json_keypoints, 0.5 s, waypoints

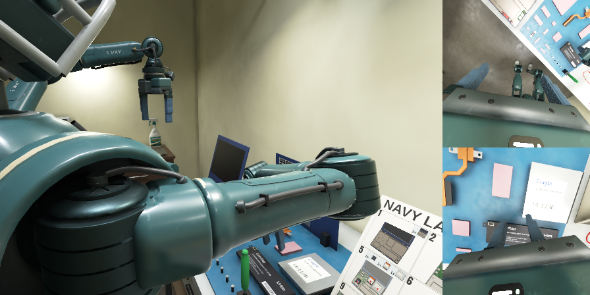R 549 -140 77, 22 -13 -97, -15 -98 10, 40. L 472 250 406, 0 0 -100, 0 -100 0, 110. Base. Camera -43 -437 490, 76 62 -21, 63 -78 -1
{"right": {"points": [521.6, -124.8, 193.3, 553.0, -110.8, 74.5, 544.1, -169.7, 80.3]}, "left": {"points": [471.5, 249.9, 526.2, 471.6, 184.9, 406.3, 471.4, 314.9, 406.2]}, "base": [0.0, 0.0, 0.000]}

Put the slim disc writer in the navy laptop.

{"right": {"points": [513.1, -159.4, 189.7, 542.0, -153.2, 69.6, 557.7, -208.8, 85.4]}, "left": {"points": [471.7, 249.6, 526.2, 471.8, 184.6, 406.3, 471.6, 314.6, 406.2]}, "base": [0.1, 0.2, 0.000]}
